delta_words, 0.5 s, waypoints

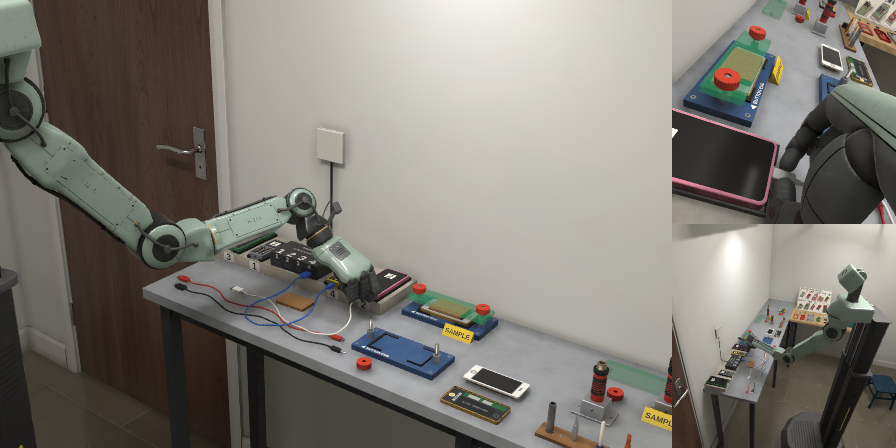R 63 894 1710, 21 96 16, 69 -3 -73, 1, tips 21 41 129, 24 69 132, 8 54 76, -13 51 67. Base. Camera 1728, 0 38 92, 100 0 0

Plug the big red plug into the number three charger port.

R left 16 up 15 near 20 ccw 6 tipleft 2 open 9t501495500i499507499m500499507r500497508 B500500500
